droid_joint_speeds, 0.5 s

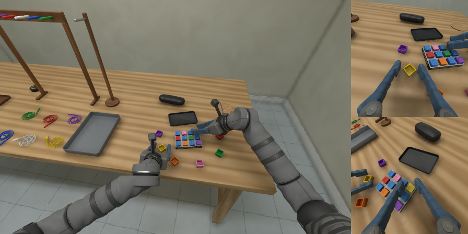R joints 29 25 -27 95 -149 80 -42, 625 -99 45, 43 57 -70, 75 -65 -7, 31. L joints 20 26 -56 118 12 -88 -102, 536 67 23, 81 -9 -57, -16 -98 -7, 51. Camera 102 1 631, 72 1 -69, 1 -100 0

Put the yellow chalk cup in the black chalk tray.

[-0.02, -0.01, 0.00, -0.05, 0.01, -0.04, -0.02, 0.75, 0.00, -0.01, 0.00, 0.00, 0.00, -0.01, 0.00, 0.59]
